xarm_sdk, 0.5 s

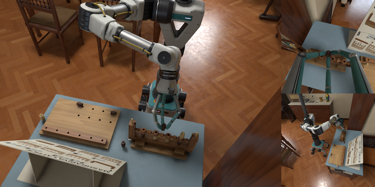R 653 -6 968, 59 8 -80, -21 -94 -25, 16, tips 0 -15 199, 14 8 199, -10 7 198. Base. Camera 1143 -52 1758, -63 -8 -77, -18 98 5
arm.set_servo_cartesian([652.7, -6.2, 967.7, -162.6, -32.6, -22.4])
arm.set_gripper_position(76)
arm.move_thumb(0.0, -14.8, 198.7)
arm.move_index(13.7, 7.7, 199.1)
arm.move_middle(-10.1, 6.5, 198.2)
base.move(0.0, 0.0, 0.0)

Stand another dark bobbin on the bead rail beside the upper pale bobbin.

arm.set_servo_cartesian([649.4, 23.7, 947.3, -162.1, -33.7, -16.0])
arm.set_gripper_position(4)
arm.move_thumb(0.0, -4.8, 195.7)
arm.move_index(-0.3, -1.3, 194.1)
arm.move_middle(-1.1, 1.5, 195.2)
base.move(-0.1, -0.1, 0.0)
